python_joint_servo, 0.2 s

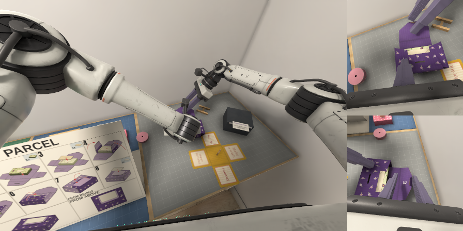R joints 79 30 -86 56 -63 69 -68, 598 -115 920, 0 58 -82, 100 -6 -5, 46. L joints 106 -9 -125 100 -117 64 120, 473 -66 902, 58 -2 -82, -3 -100 0, 0. Torso joints 398. Base. Camera 147 -8 1365, 66 -7 -74, -11 -99 0
right.servo_j([1.377, 0.521, -1.509, 0.977, -1.100, 1.212, -1.179])
right.gripper.move(0.046)
left.servo_j([1.851, -0.154, -2.173, 1.746, -2.048, 1.110, 2.089])
left.gripper.move(0.000)
torso.move(0.398)
base.move(0.000, 0.000, 0.000)

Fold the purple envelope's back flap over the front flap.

right.servo_j([1.358, 0.561, -1.544, 1.057, -1.083, 1.188, -1.174])
right.gripper.move(0.044)
left.servo_j([1.839, -0.156, -2.180, 1.732, -2.047, 1.100, 2.081])
